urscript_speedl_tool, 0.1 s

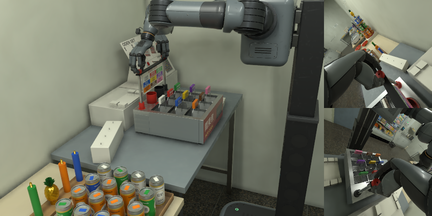R -12 415 1634, 0 100 -2, 35 -1 -94, 21, tips 17 25 124, 25 64 125, 6 62 125, -13 40 66. L -129 414 1391, 0 100 0, 58 0 82, 23, tips 16 -26 124, 25 -66 124, 6 -65 124, -13 -40 66. Base. Camera 741, -2 40 91, 100 5 0

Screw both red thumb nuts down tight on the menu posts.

speedl(in_tool([0.000, 0.000, 0.000, 0.00, 0.00, 0.00]), a=5) # right
rq_move(246) # right
set_thumb([0.010, 0.112, -0.051]) # right
set_index([0.000, -0.061, -0.023]) # right
set_middle([0.000, -0.059, -0.023]) # right
set_ring([0.000, 0.000, -0.020]) # right
speedl(in_tool([-0.005, 0.002, -0.001, -0.05, -0.03, -0.02]), a=5) # left
rq_move(247) # left
set_thumb([0.021, -0.109, -0.054]) # left
set_index([-0.009, 0.061, -0.022]) # left
set_middle([0.000, 0.054, -0.025]) # left
set_ring([0.000, 0.000, 0.000]) # left
set_base([0.000, 0.000, 0.00])
